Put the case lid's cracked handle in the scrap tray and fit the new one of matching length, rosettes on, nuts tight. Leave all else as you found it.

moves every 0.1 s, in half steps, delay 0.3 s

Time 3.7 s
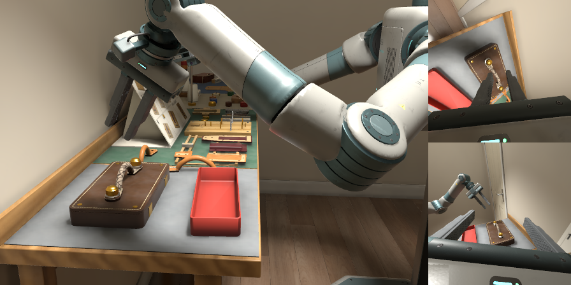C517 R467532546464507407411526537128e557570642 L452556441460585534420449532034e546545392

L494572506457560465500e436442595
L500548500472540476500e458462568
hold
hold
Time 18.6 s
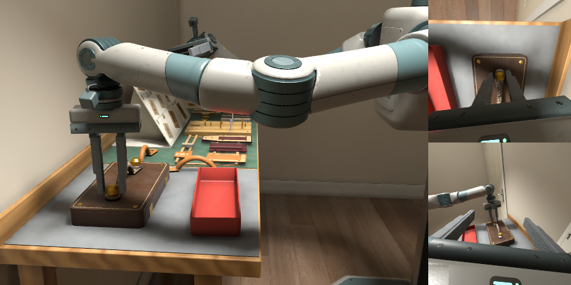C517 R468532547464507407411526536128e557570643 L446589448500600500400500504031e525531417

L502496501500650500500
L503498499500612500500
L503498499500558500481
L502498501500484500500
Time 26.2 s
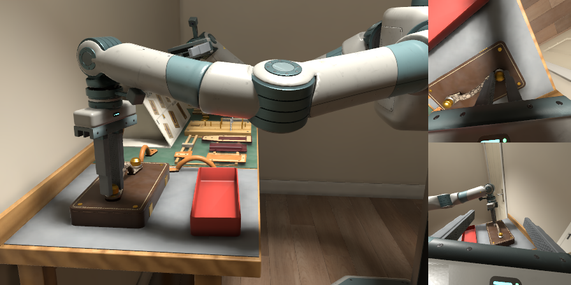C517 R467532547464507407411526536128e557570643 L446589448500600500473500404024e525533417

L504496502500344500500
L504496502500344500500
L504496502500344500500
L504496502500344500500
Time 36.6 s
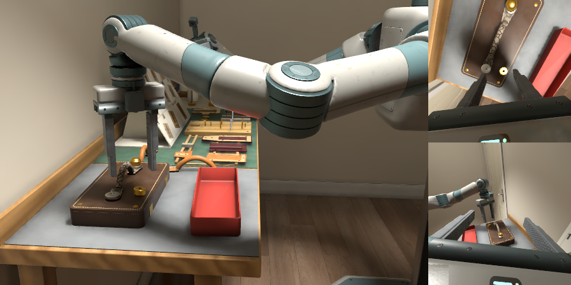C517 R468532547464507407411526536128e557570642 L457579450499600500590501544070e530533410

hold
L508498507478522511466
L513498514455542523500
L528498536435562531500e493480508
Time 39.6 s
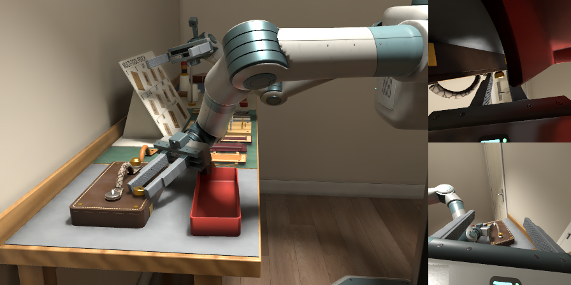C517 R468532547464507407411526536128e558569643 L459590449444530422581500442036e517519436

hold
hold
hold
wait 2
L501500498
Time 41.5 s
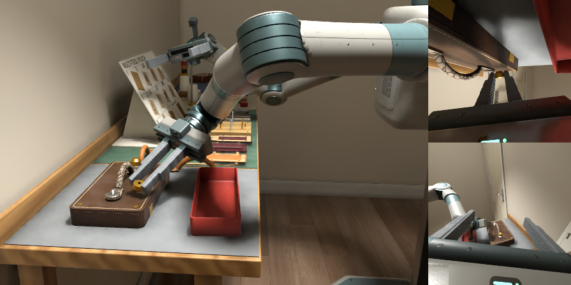C517 R468532547464507407411526536128e558569643 L459587450440552439579528446023e522515422

L495490497638492507500e652540348
L497490496637490500500e646540371
L497488494635490495500e634538398
L498486495618492492500e603532429
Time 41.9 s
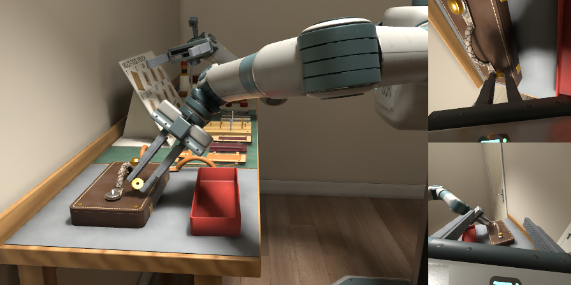C517 R468532547464507407411526536128e557570643 L458587451437576483577561481023e541516394

L496486495601492491500e576538453
L496488495584494492500e556544469
L497492496576494490500e540556481
L498494499570496488500e528566490
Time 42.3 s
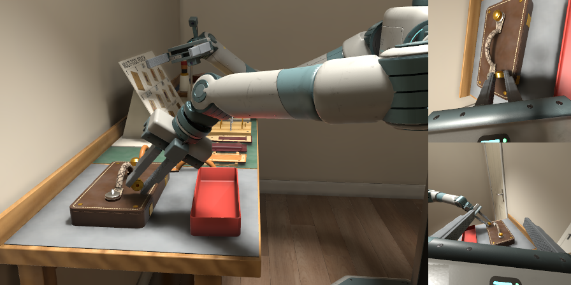C517 R468532546464507407411526536128e557570643 L458587450440573532580555526023e562522376

L500494500567498486500
L501494503565500486500
L503494504565500486500
L503494506563502485500
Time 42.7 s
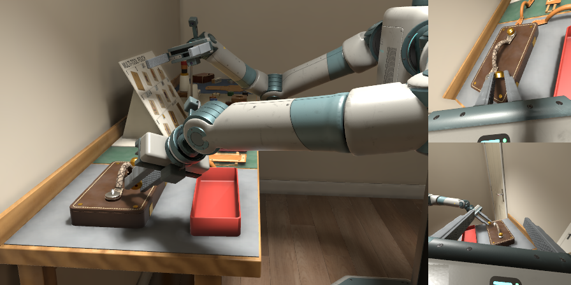C517 R468532546464507407411526536128e557570643 L457586450443558558582534546023e570530372

L503498506558502486500
L502506505542502491500
L501514503
L501516503
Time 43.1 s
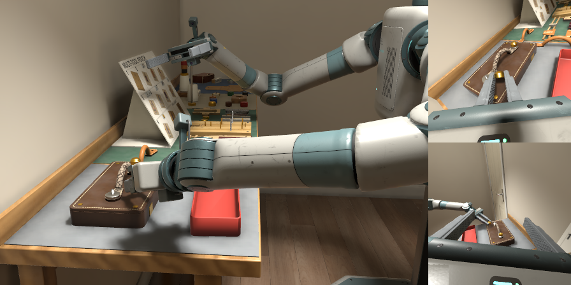C517 R468532546464507407411526536128e557570643 L458586450448541575584510553023e572539372

L503514504504500500517
hold
hold
hold
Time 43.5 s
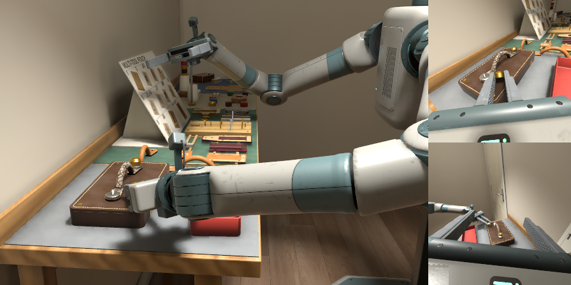C517 R467532546464507407411526536128e557570643 L457589451449531580584500554024e572546374

L504498500
L506492497
L510486490
L517472477
L521466470
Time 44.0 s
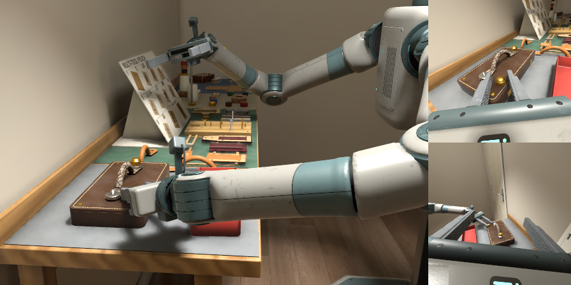C517 R468532546464507407411526536128e557570643 L457590451449531580584500554040e572548374

L519470474
hold
hold
hold
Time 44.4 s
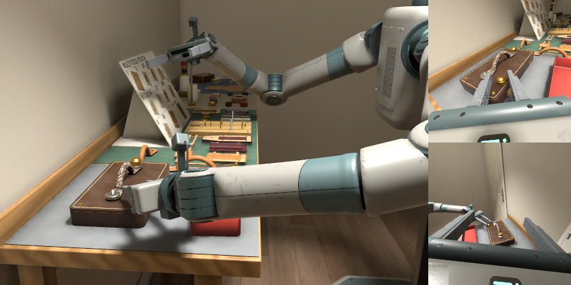C517 R468532546464507407411526536128e557570643 L460586447449531580584500554040e575544372

hold
hold
hold
hold
L503496504
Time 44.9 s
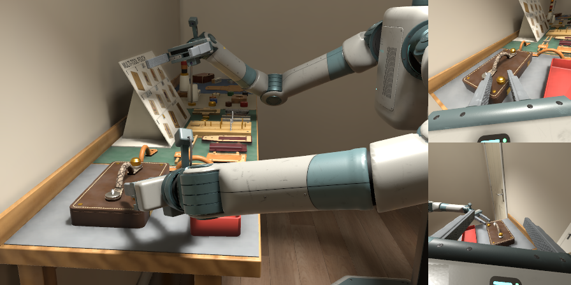C517 R468532546464507407411526536128e557570643 L461585446449531580584500554040e576544372

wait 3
L502496501
L502488501
L502478501
L504464502
L501458503495502502497
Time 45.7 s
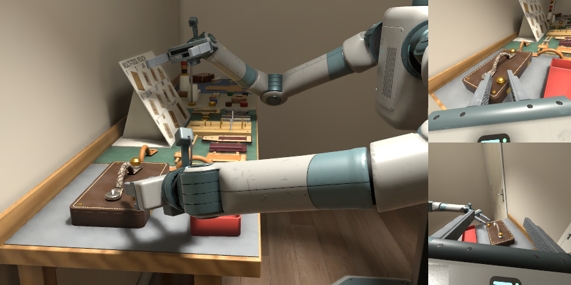C517 R468532546464507407411526536128e557570643 L461585446449531580584500554040e576544372

L495470504472510505500
L489488508443520512500
L479504509418530516500
L467516509397544517500
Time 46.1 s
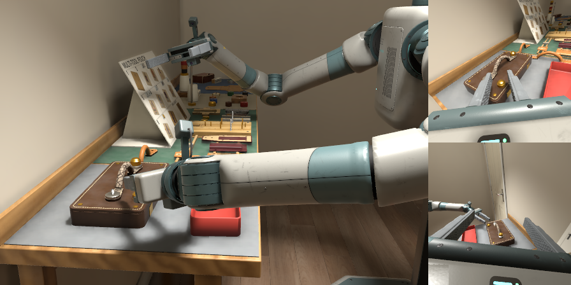C517 R468532546464507407411526536128e557570643 L461581446449531580584500554037e576542371

L455520507382558515500
L444520506376572510500
L440516501375584502500
L448514499381594492500
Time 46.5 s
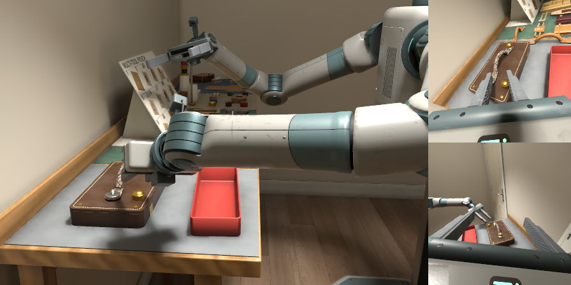C517 R468532546464507407411526537128e557570643 L458581448459559570591526532037e563534376

L462510495392596481500
L479510493411584476500
L493508492433566477500
L501506494458542481500
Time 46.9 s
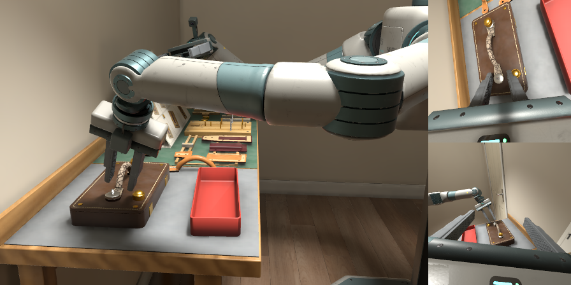C517 R467532546464507407411526537128e557570643 L449585449478590539593532479037e544527391

L505504496478524490500
hold
hold
hold
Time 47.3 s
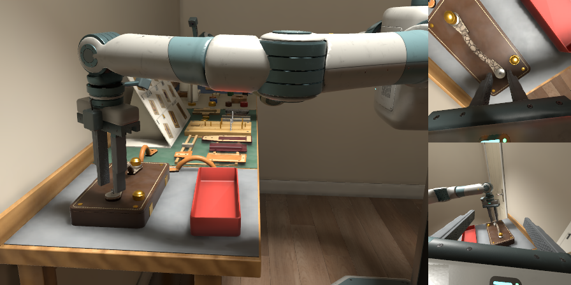C517 R467532547464507407411526536128e557569643 L446586448499600502577502436037e526520414

hold
hold
hold
L502500501
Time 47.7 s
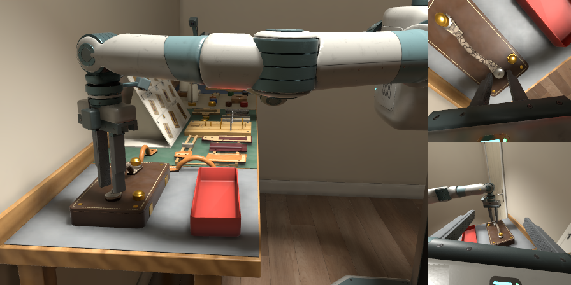C517 R468532547464507407411526536128e557569643 L446587447500600500575500434037e526520415

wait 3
L504500502
L504508502
L504516502
L504522502
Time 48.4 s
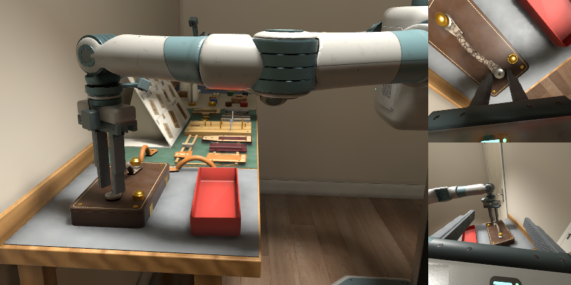C517 R468532547464507407411526536128e557569643 L446587447500600500575500434037e526520415

L502522501
hold
L502506501
hold
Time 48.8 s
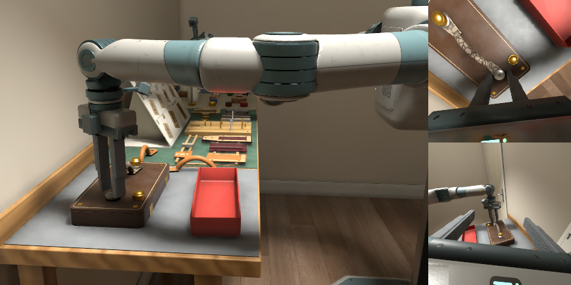C517 R468532547464507407411526536128e557569643 L446590448500600500575500434037e526521415

L504498502500500500463
hold
hold
hold
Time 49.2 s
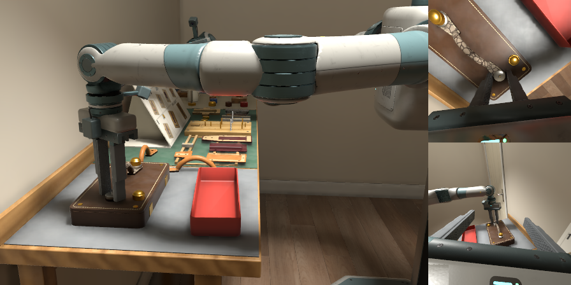C517 R468532547464507407411526536128e557569643 L446591448500600500575500434029e526522415

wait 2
L502490501500516500500
L502480501500532500500
L502468501500546500500
L499460502500552500500
L486464508500554500500
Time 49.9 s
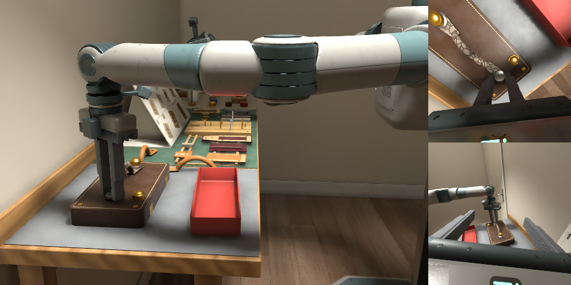C517 R468532547464507407411526536128e557570643 L447591448500600500572500431028e526522415

L468476517500554500500
L447494526500554500500
L436510529499554502500
L443524526499554502500
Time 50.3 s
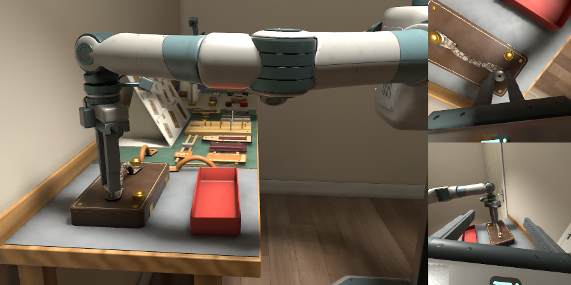C517 R468532546464507407411526536128e557569643 L445586448501600500551500414028e525520416

L460534519499552502500
L479536509499544502500
L494530503501536503510
L500518500
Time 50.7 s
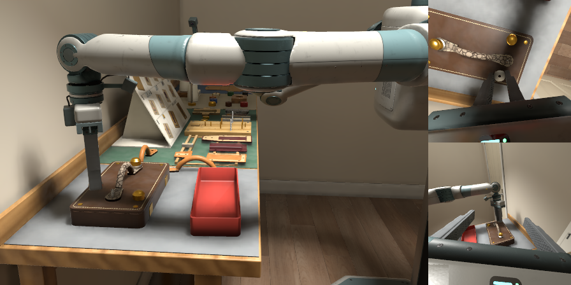C517 R467532547464507407411526536128e557569643 L436588452501600500525500403028e519520429

hold
hold
L504500502500502500500
hold
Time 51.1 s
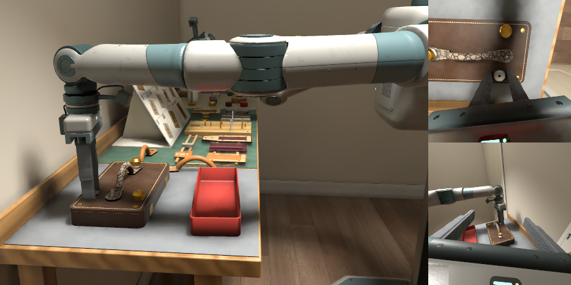C517 R468532547464507407411526536128e557569643 L434592453500600500507500400038e518523434

hold
hold
L504492502
L504480502500508500495
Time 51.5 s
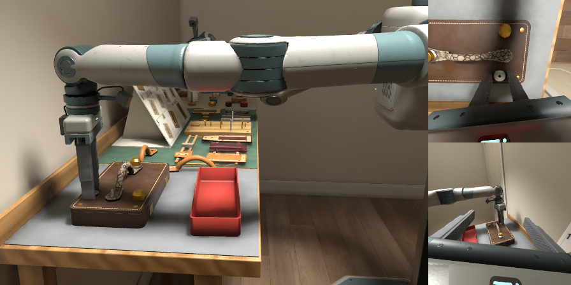C517 R468532547464507407411526536128e557569643 L434593453500600500506500400039e518523434

L505456507500544500500
L509434516500588500500
L523422542500624500500
L534424571502642501500
L546444598500648500500
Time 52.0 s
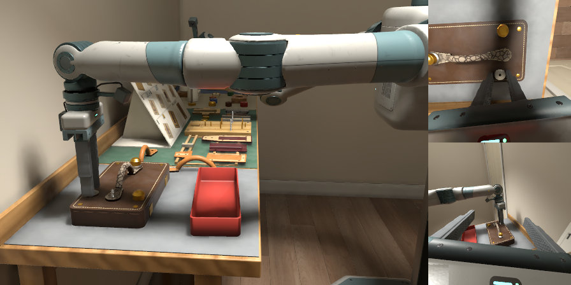C517 R467532547464507407411526536128e557570643 L434588454501600500488500401034e518520434

L552464613500650500500
L556482622500650500500
L557492625500650500500e495496522
L556504622501650498500e492498532
